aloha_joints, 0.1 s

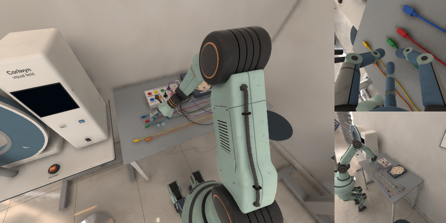R joints 8 27 112 60 56 36, 427 113 49, 2 70 -71, 0 -71 -70, 24, tips 0 -20 147, 17 10 146, -17 10 146. Torso joints 208. Base. Head -22 52. Camera 46 182 629, 57 -23 -79, -37 -93 0
[0.138, 0.471, 1.963, 1.041, 0.977, 0.631, 0.17, 0.000, -0.020, 0.147, 0.017, 0.010, 0.146, -0.017, 0.010, 0.146, 0.208, 0.000, 0.000, 0.000, -0.382, 0.908]

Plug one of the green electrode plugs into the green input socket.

[0.133, 0.473, 1.961, 1.043, 0.974, 0.633, 0.17, 0.000, -0.021, 0.147, 0.017, 0.010, 0.146, -0.017, 0.010, 0.146, 0.208, 0.000, 0.000, 0.000, -0.382, 0.908]
